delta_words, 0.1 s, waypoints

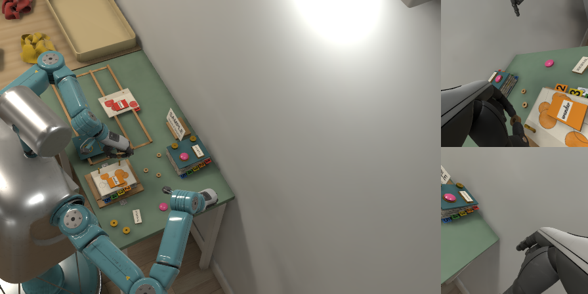R 125 1491 762, 0 100 0, 77 0 64, 72, tips 15 -12 123, 16 106 124, 6 44 74. L -180 1566 993, 0 100 0, -100 0 -9, 5, tips 18 -32 106, 18 -61 108, 6 -43 69. Base. Camera 1665, 10 82 56, 99 -12 0

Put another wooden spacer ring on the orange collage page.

R right 0 close 1t500500500i500500500m500500500 L down 14 near 1 ccw 1 close 1t500499499i500501500m500500501 B500500500
